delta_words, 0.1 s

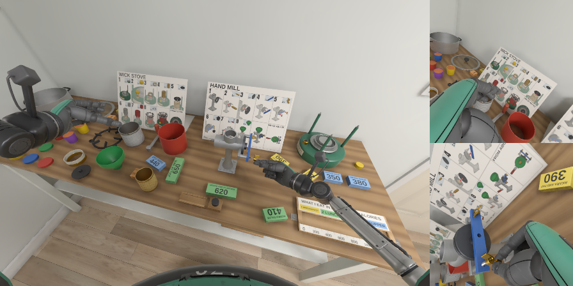R 160 500 383, -94 4 33, 29 57 77, 0, tips 15 41 124, 16 54 126, 6 45 63, -10 43 56, -22 42 51. L -303 282 387, 58 57 58, 71 1 -71, 96, tips 15 12 123, 21 -106 124, 4 -106 125, -13 -107 122, -28 -104 102. Base. Head 0 46. Camera 648, 0 72 70, 100 0 0

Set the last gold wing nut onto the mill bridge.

R left 3 up 1 away 1 open 1t503512496i502487495m500500500r500500500l500500500 L right 0 B500500500
